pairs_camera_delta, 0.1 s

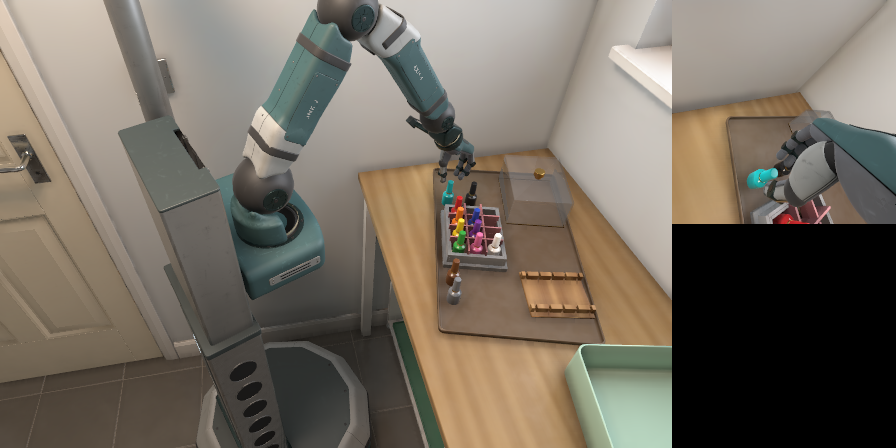R 296 -125 1251, -7 74 67, 86 -30 41, 34, tips 15 23 125, 21 72 125, 4 72 125. Base. Camera 908, -2 -70 -71

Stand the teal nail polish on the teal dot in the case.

position x=-1 y=+4 z=+5 rotation rx=+0.1 ry=+0.0 rz=+0.0 grip=-12 thumb thumb_x=+0 thumb_y=+8 thumb_z=+0 index index_x=+0 index_y=-5 index_z=+0 middle middle_x=+0 middle_y=-5 middle_z=+0 | base forward=+0 left=+0 turn_left=+0.0
